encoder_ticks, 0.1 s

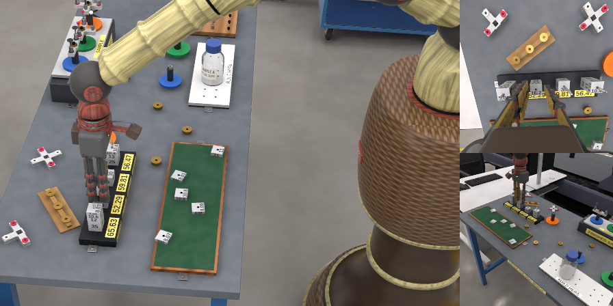R joints -15 58 14 53 0 54 17, 789 199 71, 0 0 -100, -4 -100 0, 37. Torso joints 212. Camera 529 1379 1231, -1 -75 -66, -100 -3 4
1882,2706,2213,2650,2049,2664,2238,37,212

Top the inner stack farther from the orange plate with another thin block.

1881,2692,2216,2661,2049,2663,2238,37,212
